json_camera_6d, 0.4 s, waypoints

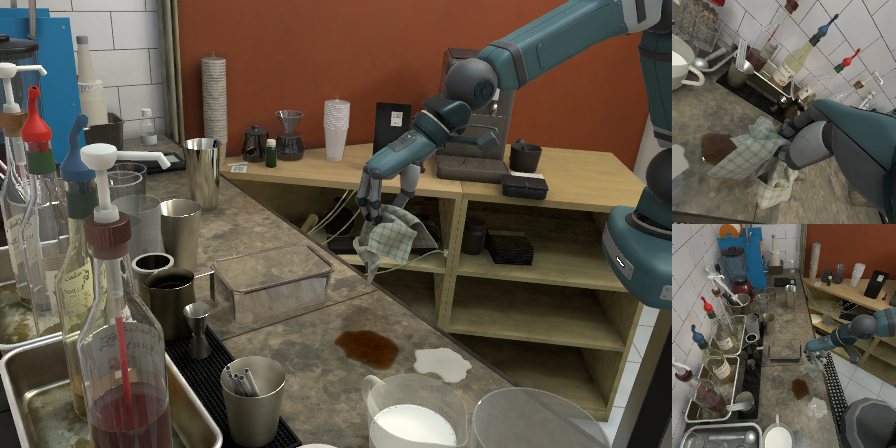R 73 -7 895, -12 91 39, -93 3 -35, 0, tips 18 40 123, 21 56 126, 4 54 125. Camera 1445, 5 -91 -41
{"arm": {"position": [0.073, -0.007, 0.895], "rotation": [0.334, 0.406, -0.851, -0.935, 0.027, -0.354], "gripper": 0.000, "thumb": [0.018, 0.040, 0.123], "index": [0.021, 0.056, 0.126], "middle": [0.004, 0.054, 0.125]}}

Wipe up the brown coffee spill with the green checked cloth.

{"arm": {"position": [0.068, 0.051, 0.916], "rotation": [0.334, 0.407, -0.850, -0.935, 0.026, -0.354], "gripper": 0.000, "thumb": [0.021, 0.076, 0.102], "index": [0.019, 0.026, 0.110], "middle": [0.005, 0.041, 0.118]}}
